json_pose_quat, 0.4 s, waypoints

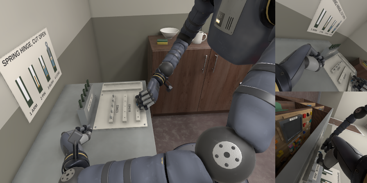R 419 -27 22, 90 14 -41, -15 99 1, 6, tips 18 32 106, 18 62 108, 7 43 74, -10 41 65, -21 39 59. L 592 139 68, -37 -86 -34, -92 40 0, 0, tips 13 -40 123, 22 -48 125, 4 -49 125, -12 -51 122, -28 -53 110. Base. Camera 436 547 499, -4 -81 -58, -100 7 -3
{"right": {"position": [0.419, -0.027, 0.022], "rotation": [0.541, -0.062, 0.838, 0.044], "gripper": 0.006, "thumb": [0.018, 0.032, 0.106], "index": [0.018, 0.062, 0.108], "middle": [0.007, 0.043, 0.074], "ring": [-0.010, 0.041, 0.065], "little": [-0.021, 0.039, 0.059]}, "left": {"position": [0.592, 0.139, 0.068], "rotation": [0.479, 0.450, -0.685, 0.315], "gripper": 0.000, "thumb": [0.013, -0.040, 0.123], "index": [0.022, -0.048, 0.125], "middle": [0.004, -0.049, 0.125], "ring": [-0.012, -0.051, 0.122], "little": [-0.028, -0.053, 0.110]}, "base": [0.000, 0.000, 0.000]}

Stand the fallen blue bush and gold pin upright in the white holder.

{"right": {"position": [0.414, -0.028, 0.024], "index": [0.018, 0.061, 0.107], "ring": [-0.010, 0.040, 0.066], "little": [-0.022, 0.039, 0.059]}, "left": {"thumb": [0.014, -0.042, 0.123], "index": [0.021, -0.050, 0.125], "middle": [0.004, -0.049, 0.124], "little": [-0.027, -0.054, 0.110]}}
